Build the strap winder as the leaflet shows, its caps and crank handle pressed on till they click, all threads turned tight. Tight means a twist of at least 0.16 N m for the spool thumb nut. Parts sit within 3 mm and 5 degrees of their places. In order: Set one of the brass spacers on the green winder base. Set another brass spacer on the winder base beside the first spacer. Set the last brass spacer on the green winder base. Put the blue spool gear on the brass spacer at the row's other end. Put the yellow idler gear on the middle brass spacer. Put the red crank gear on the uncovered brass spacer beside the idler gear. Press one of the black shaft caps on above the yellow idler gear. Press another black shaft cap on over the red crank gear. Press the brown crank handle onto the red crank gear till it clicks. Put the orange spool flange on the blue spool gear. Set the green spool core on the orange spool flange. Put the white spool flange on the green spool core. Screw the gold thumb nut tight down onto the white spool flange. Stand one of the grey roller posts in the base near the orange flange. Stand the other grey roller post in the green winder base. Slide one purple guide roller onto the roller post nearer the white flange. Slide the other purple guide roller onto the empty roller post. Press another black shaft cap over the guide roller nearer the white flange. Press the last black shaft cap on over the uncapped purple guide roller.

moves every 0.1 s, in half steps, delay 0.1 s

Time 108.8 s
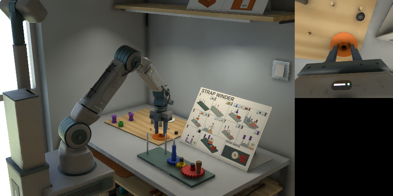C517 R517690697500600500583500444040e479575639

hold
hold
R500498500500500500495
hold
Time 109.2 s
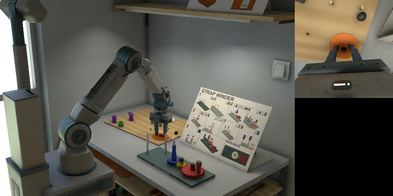C517 R517691697500600500583500444040e480577639

R500500500500500500495
hold
R500500500500500500495
hold
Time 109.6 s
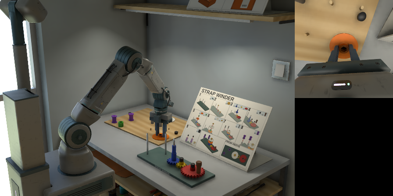C517 R517691697500600500583500444027e480577639

R500500500500500500495
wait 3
R500480500
R499454497
R501422487
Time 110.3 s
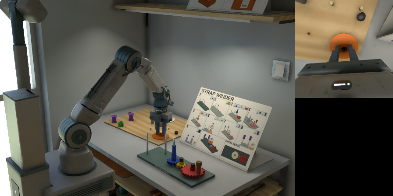C517 R517689697500600500583500444027e480576639

R504402476
R508394453
R511400431500502500500
R516420406500508500500
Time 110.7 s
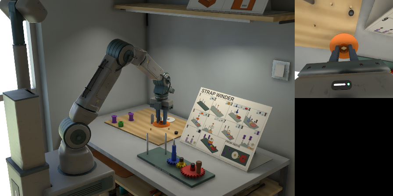C517 R518669690500600500583500444027e472567631

R518442390499516502500
R519464379499518502500
R521478374500516500500
R520486371500514500500
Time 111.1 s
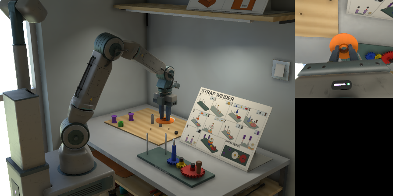C517 R521658666500600500576500435027e462559618

R520490371497512501500
R521492374497516501500
R520494377500518500500
R517498387500514500500
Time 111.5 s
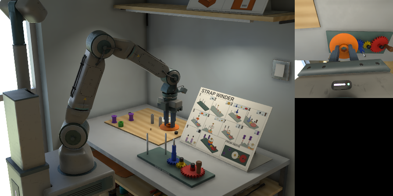C517 R526655640500600500569500427027e455555610

R515502402500508500500
R512508429
R508514453
R503510477
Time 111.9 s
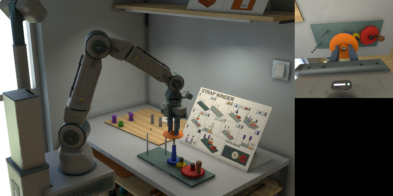C517 R528656622500600501565501424027e453554605

R503504493498500499500
hold
hold
R503502499500502500500
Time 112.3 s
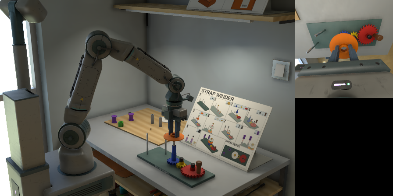C517 R528657619500600500565500424027e453554605

R503506497500506500500
R503518499
R502530501e519506491
R500538500
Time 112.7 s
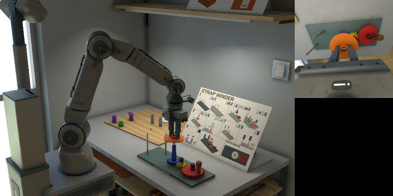C517 R529660619500600500563500422027e455555605

R501538498
R499532502
R499522502
R500510500
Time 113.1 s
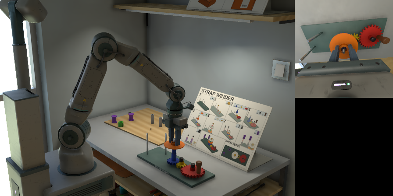C517 R529667619500600500563500422027e459556603

hold
hold
R499506497
R500506496
hold
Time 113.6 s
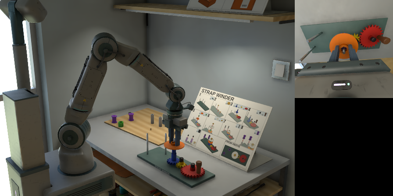C517 R529667619500600500563500422027e459557603

hold
hold
R500500500
R500496500500498500500
hold
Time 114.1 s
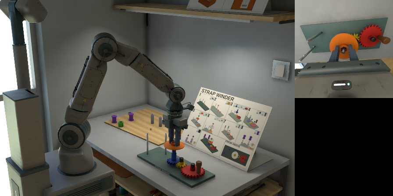C517 R529667619500600500563500422027e459557603

R500498500
R500504500
R500510500
hold
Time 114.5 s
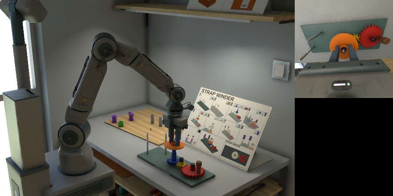C517 R529667619500600500564500423027e459557603

hold
hold
R501506503
R502506505
hold
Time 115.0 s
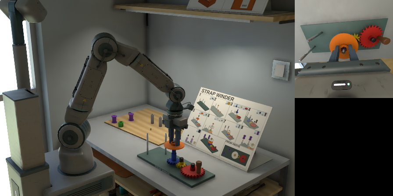C517 R529667619500600500564500423027e459557603

R500504504
hold
hold
R501516503
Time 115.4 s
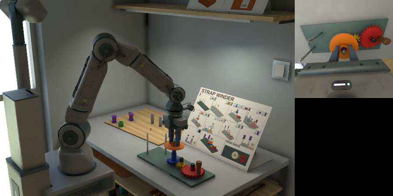C517 R529668619500600500563500423027e460557603

R500534500
R500542500
R501538498
R501522498
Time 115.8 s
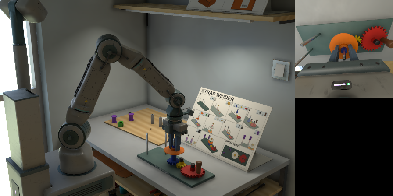C517 R529674619500600500564500423027e463558603

hold
hold
R500500500500500500510
hold
hold
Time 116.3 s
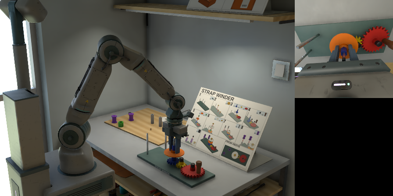C517 R529676619500600500564500423037e465559603

hold
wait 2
R500480500
R500460500
R498442499
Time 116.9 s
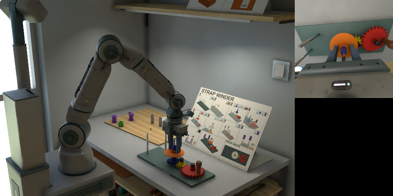C517 R529674619500600500564500423037e464559603

R500436500
R498434504
R492436514500500500503
R471452546
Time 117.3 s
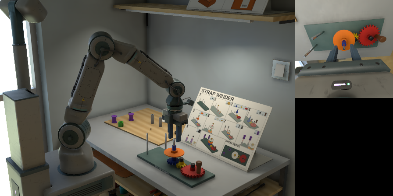C517 R529662619500600500564500423037e456555604

R451472581500498500500
R438494604500490500500
R435508611500480500500
R434518613500478500500
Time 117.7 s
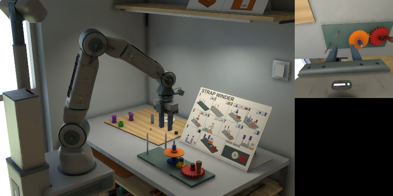C517 R519656637501600500567500426040e448553607

R434522613500480500500
R433526610499482502500
R436526609501484503500
R435524611502486501500
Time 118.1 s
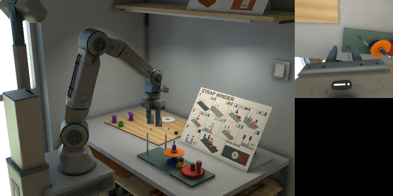C517 R505660661500600500577500436040e448553613

R435524611502486501500
R433524610500486500500
R435526611500484500500e534522550
R434524613502484501500e535526555
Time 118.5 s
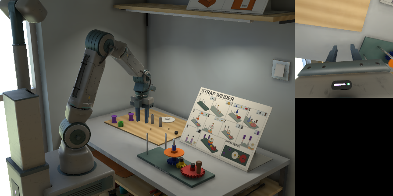C517 R492666684500600500583500445040e453556621

R435524611502486501500e531530564
R435524611500484500500
R436526609500482500500
R438526606502480501500
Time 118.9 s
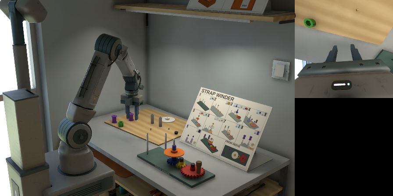C517 R478671708500600499589500455040e459562635

R440526600502478501500
R446526592
R453528580501494498500
R466526557
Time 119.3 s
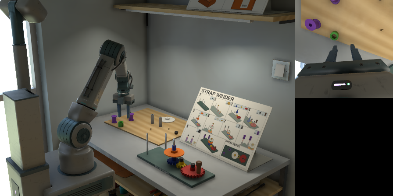C517 R466677729500600499594500466040e461571652

R477524538
R489516519
R498506505502500501500
hold
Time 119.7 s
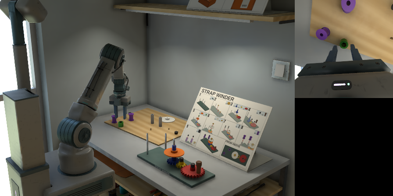C517 R462681736500600500594500466040e460577660

R501498498
R500502500
R500520500
R501538498
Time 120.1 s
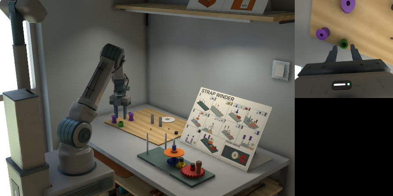C517 R462681736500600500594500466040e460577660

R500546500
R500542500
R502526501
R501510498
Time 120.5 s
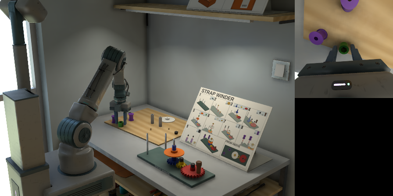C517 R462690736500600500594500466040e462580663

hold
R500498500500500500495
hold
R500500500
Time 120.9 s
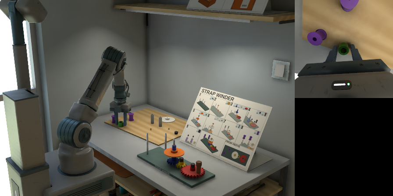C517 R462691736500600500594500466040e462581664

R500500500500500500495
hold
R500500500500500500495
hold
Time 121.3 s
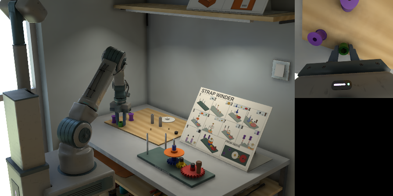C517 R462691736500600500594500466027e462581664

R500500500500500500495
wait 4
R503480493
R510458483e507476470
R527444453
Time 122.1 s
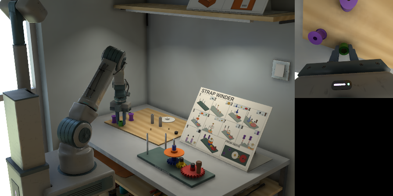C517 R463688735500600500594500466027e462580663

R544444426500504500500
R553452410500526500500
R557460403500552500500
R562468396499562502500
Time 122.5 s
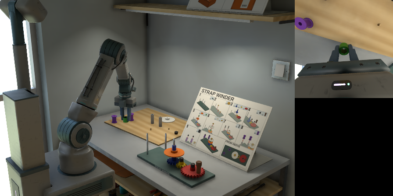C517 R472677719500600501589500455027e462570649

R565470389499558502500
R567472385497552501500
R567472385498548499500
R568474386498546499500
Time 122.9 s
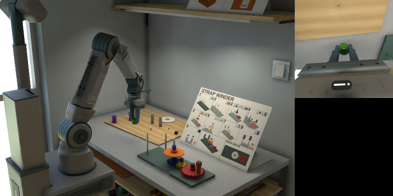C517 R485671696500600500563500423027e457560633

R568474386500546500500
R568474386500544500500
R567472385498544499500
R567472385498546499500
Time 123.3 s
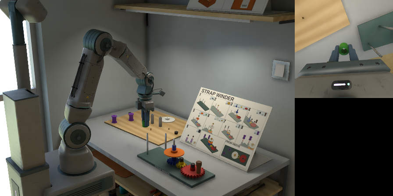C517 R499665672500600501535501406027e451555621

R568472388500546500500
R568474386499548502500
R568474388499552502500
R562478396498562499500
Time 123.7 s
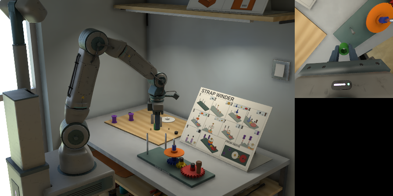C517 R511660650500600501505501400027e447553613

R556480404498566499500
R552484412498546499500
R550490417
R540500435
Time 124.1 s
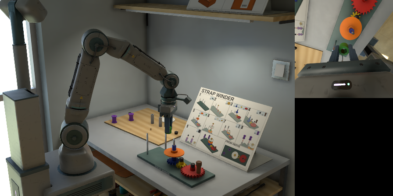C517 R524656627500600500464500407027e449553610

R527508455
R514506478
hold
R500500500
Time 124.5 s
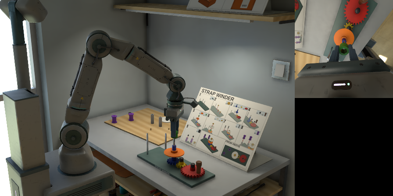C517 R529657619500600500464500407027e453554608

hold
hold
R498502499
R499508497500498500500
R499518497e509504491
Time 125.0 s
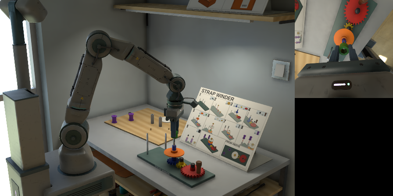C517 R529657619500600500464500407027e453554608

R500530500e516506494
R500538500
R499538502
R500532500
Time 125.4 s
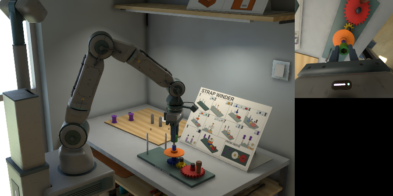C517 R529662619500600500465500406027e456555607

R501522498
hold
hold
R500500500
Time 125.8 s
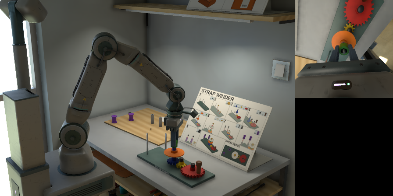C517 R529668619500600500465500406027e459556607

hold
R500502500
R500516500
R500530500
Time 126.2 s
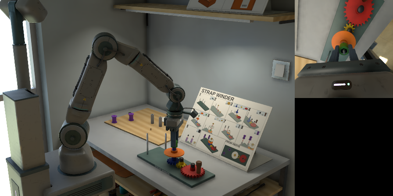C517 R529668619500600500465500406027e459556607

R500526500
hold
hold
hold
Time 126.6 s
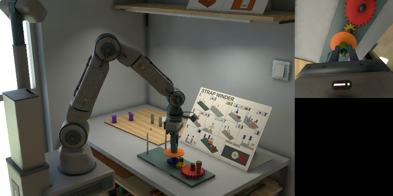C517 R529672619500600500465500406027e461557608

R500500500500500500510
hold
hold
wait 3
R500480500
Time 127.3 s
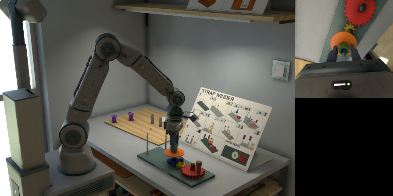C517 R529672619500600500465500406037e461557607

R500458500
R500440500
R500434504
R501428522
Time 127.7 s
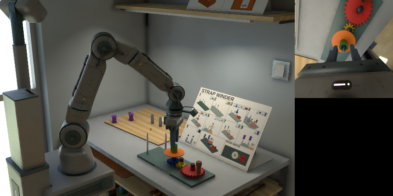C517 R529665619500600500465500406037e457556607

R499430548500498500500
R498450582501488498500
R499478609499478497500
R501504625499462493500
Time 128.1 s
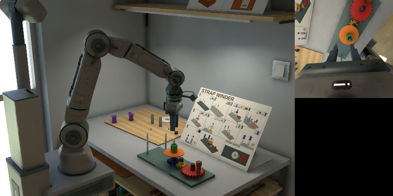C517 R529651628501600500468500405037e451554609

R500520632498450490500
R499526631500450491500
R499530631501458494500
R501532630501464494500
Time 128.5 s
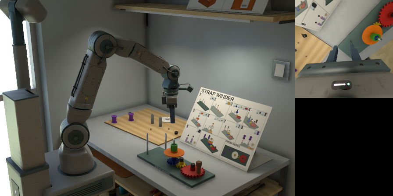C517 R529654655506600500499500400037e457556616

R500532632503464493500
R499532631503464493500e545534551
R499532631503464493500
R499532631503466493500
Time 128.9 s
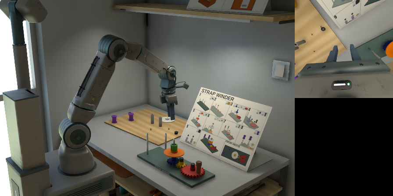C517 R529660683510599502525500403037e466563627

R498532633503466493500
R499532631505464494500
R500532632504464495500
R500532632505462494500
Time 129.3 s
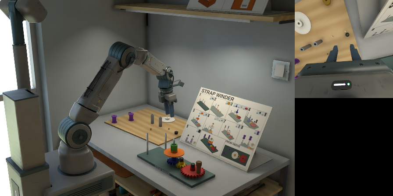C517 R529667710514599508549500413037e474573641

R499532631505458494500
R497530624508450492500
R499530616510448493500
R500532603507466494500
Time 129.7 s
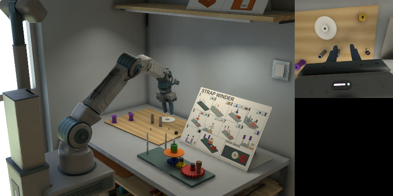C517 R529674738514598515573500432037e480588656

R501532592
R500532570
R500528544
R502516521
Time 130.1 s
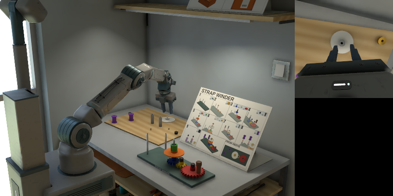C517 R529681757514597520583500444037e482605669

hold
hold
hold
hold
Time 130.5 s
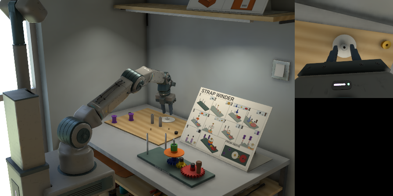C517 R529683760514597520583500444037e481609671

R500514500
R500530500
R501538498
R501532498
